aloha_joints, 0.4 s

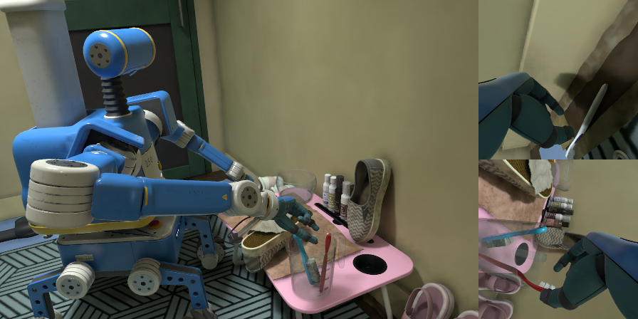R joints 62 104 -74 125 71 -11 -35, 560 -309 446, 75 -18 -64, 25 97 3, 21, tips 15 22 125, 16 72 126, 6 44 74. L joints 8 68 -47 63 17 -43 67, 377 717 63, -31 40 -87, -79 -62 0, 12, tips 15 -28 124, 15 -66 125, 6 -44 74. Torso joints 15. Base. Camera 428 -1040 918, -3 93 -36, 100 1 -7
[0.143, 1.181, -0.818, 1.100, 0.291, -0.746, 1.175, 0.12, 0.015, -0.028, 0.124, 0.015, -0.066, 0.125, 0.006, -0.044, 0.074, 1.077, 1.812, -1.299, 2.187, 1.236, -0.187, -0.616, 0.22, 0.015, 0.022, 0.125, 0.016, 0.072, 0.126, 0.006, 0.044, 0.074, 0.015, 0.000, 0.000, 0.000]

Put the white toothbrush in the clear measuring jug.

[0.143, 1.181, -0.818, 1.101, 0.291, -0.747, 1.174, 0.13, 0.015, -0.028, 0.124, 0.015, -0.066, 0.126, 0.006, -0.043, 0.074, 1.130, 1.883, -1.307, 2.101, 2.070, -0.237, -1.416, 0.22, 0.015, 0.022, 0.125, 0.015, 0.072, 0.126, 0.006, 0.044, 0.074, 0.015, 0.000, 0.000, 0.000]
